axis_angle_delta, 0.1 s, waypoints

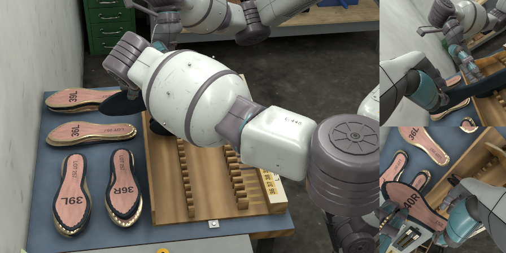R 629 9 193, -10 95 -28, 12 -27 -96, 57, tips 22 18 153, 30 96 155, 6 95 155. L 717 46 234, 7 -24 -97, -9 96 -25, 3, tips 21 -44 153, 29 -66 155, 6 -68 154. Base. Camera 712 1062 993, -10 -75 -66, -99 12 1

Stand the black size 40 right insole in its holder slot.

right position: -2.4 -6.1 0.9; rotation: 0.97 -0.19 0.14 0.1; gripper: 6.7; thumb: 0.0 -0.4 0.0; index: 0.0 0.6 0.0; middle: 0.0 0.8 -0.1
left position: -1.1 -0.5 -0.4; rotation: 0.61 -0.34 -0.72 0.1; gripper: 0.0; thumb: 0.2 -1.6 -0.5; index: 0.0 1.2 -0.5; middle: 0.0 0.3 -0.2
base: 0.0 0.0 0.0
